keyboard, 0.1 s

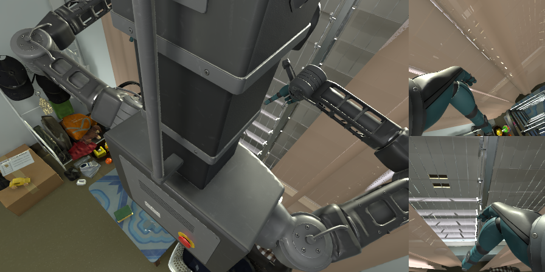R 337 519 640, -36 87 33, 82 13 56, 96, tips 15 -12 123, 21 106 124, 4 106 125, -13 107 122. L -209 482 930, -21 98 -1, -65 -15 -75, 96, tips 15 12 123, 21 -106 124, 4 -106 125, -13 -107 122. Base. Camera 1794, 9 77 64, 99 -11 0

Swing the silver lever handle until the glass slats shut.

R> a1 f2 w2 i2 q1 j2
